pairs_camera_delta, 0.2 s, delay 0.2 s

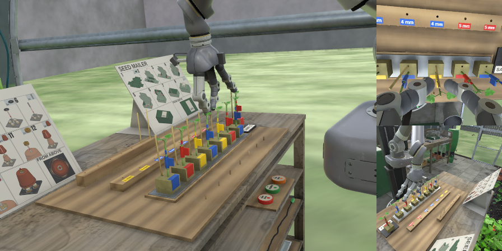R 63 -60 1054, 15 92 36, 46 -39 80, 14, tips 0 -20 176, 30 125 157, 0 18 178, -30 123 159. Camera 381, -8 -96 -26

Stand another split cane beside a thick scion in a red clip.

position x=-1 y=-21 z=-6 grip=+1 thumb thumb_x=+0 thumb_y=+0 thumb_z=-1 index index_x=+0 index_y=+0 index_z=+1 middle middle_x=+0 middle_y=+1 middle_z=+1 ring ring_x=+0 ring_y=+3 ring_z=-3
